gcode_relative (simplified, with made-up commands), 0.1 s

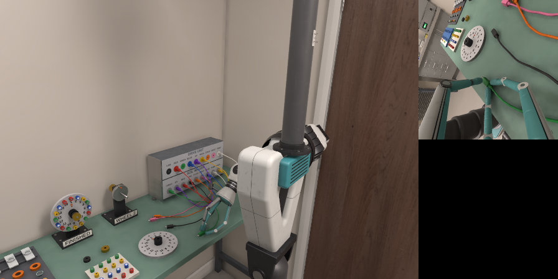R 364 -144 14, 8 74 -67, -7 -66 -74, 19, tips 0 -22 199, 11 6 199, -11 6 199. Base. Camera -272 614 716, 61 -74 -29, -77 -64 2

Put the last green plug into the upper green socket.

G91 G1 X0.0 Y0.0 Z0.0 A0.0 B0.0 C0.0 S23.6
M100 (index) 1.0 3.8 0.8
M100 (middle) -0.9 2.8 1.0
